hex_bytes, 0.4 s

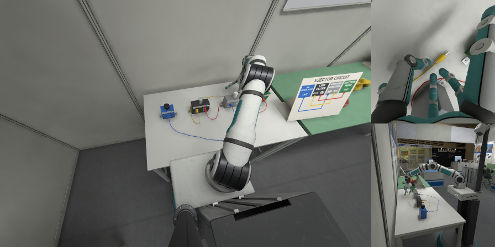R 450 725 745, 18 98 0, 1 0 -100, 27, tips 0 -21 146, 113 -37 129, 13 17 147, -12 17 146, -113 -37 129. Base. Camera 776, 0 86 51, 100 0 0

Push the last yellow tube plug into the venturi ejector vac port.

86283387A800800800D45800800800800800800800800800800800800800800800800800800
